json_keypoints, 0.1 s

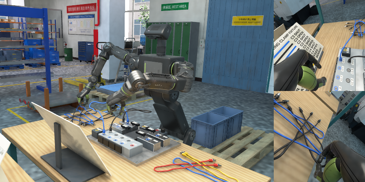R 318 -521 40, -1 1 -100, 100 -1 -1, 0, tips 17 34 107, 19 49 108, 7 45 63, -10 43 56, -22 42 51. L 605 218 230, -23 -19 -95, -64 77 1, 15, tips 15 -26 124, 15 -68 126, 6 -43 74, -10 -40 66, -21 -39 60. Base. Camera 1358 1113 612, -69 -69 -23, -71 70 3
{"right": {"points": [319.0, -521.6, 159.5, 308.1, -520.8, 39.6, 328.1, -520.9, 39.4], "thumb": [17.2, 34.4, 106.9], "index": [19.4, 49.4, 107.9], "middle": [6.5, 44.6, 62.7], "ring": [-10.1, 42.8, 55.7], "little": [-21.9, 42.1, 50.9]}, "left": {"points": [632.7, 240.7, 344.5, 593.7, 231.6, 230.1, 615.9, 205.0, 229.9], "thumb": [15.2, -26.0, 124.2], "index": [15.1, -67.8, 125.5], "middle": [6.4, -43.4, 73.9], "ring": [-9.7, -40.1, 65.8], "little": [-21.1, -39.0, 59.8]}, "base": [0.0, 0.0, 0.000]}

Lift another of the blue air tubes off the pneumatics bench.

{"right": {"points": [323.2, -516.0, 193.1, 314.0, -516.0, 73.0, 334.0, -516.0, 73.2], "thumb": [18.2, 41.4, 103.7], "index": [21.3, 41.7, 102.8], "middle": [6.5, 44.7, 63.1], "ring": [-10.2, 42.7, 55.7], "little": [-21.3, 41.5, 51.5]}, "left": {"points": [632.7, 241.6, 344.4, 593.6, 232.4, 229.9, 615.9, 205.8, 229.8], "thumb": [15.0, -26.3, 124.9], "index": [14.9, -67.6, 125.5], "middle": [6.3, -44.2, 74.1], "ring": [-9.8, -40.3, 65.2], "little": [-20.9, -39.0, 59.7]}, "base": [0.0, -0.1, 0.000]}
